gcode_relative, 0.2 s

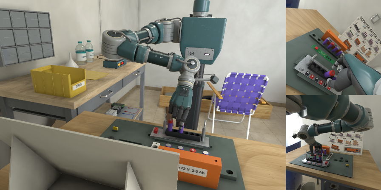R 431 -9 898, 0 -8 -100, 100 0 0, 20, tips 15 22 124, 16 71 126, 6 44 73, -10 40 66, -22 40 58. Base. Camera 1102 28 1250, -90 -26 -35, -29 96 4

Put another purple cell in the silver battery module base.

G91 G1 X0.3 Y-0.3 Z5.1 A0.0 B0.0 C0.0 S20.3
